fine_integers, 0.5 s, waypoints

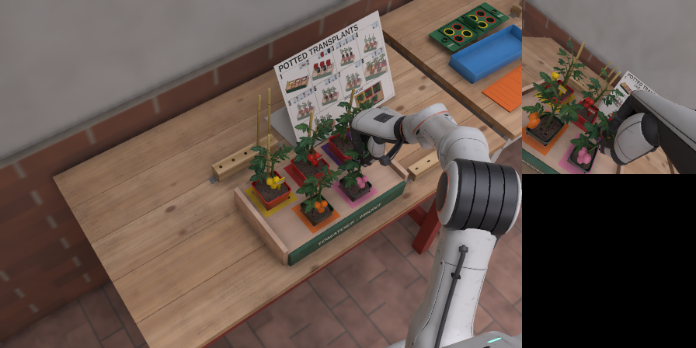R 653 -227 996, 7 1 -100, 96 26 7, 0, tips 22 48 177, 24 74 178, 9 63 89, -15 61 79, -31 59 72. Base. Camera -43 339 2119, 54 -22 -82, -37 -93 0
65314,-22745,99598,18834,24532,774,0,2180,4779,17681,2353,7361,17842,898,6349,8938,-1471,6103,7927,-3125,5921,7208,0,0,0

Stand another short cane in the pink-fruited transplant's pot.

65315,-22735,99535,18832,24532,773,2770,2143,3223,17666,2169,9969,17854,908,6151,9952,-1460,5781,8743,-3057,5632,8058,3,2,3
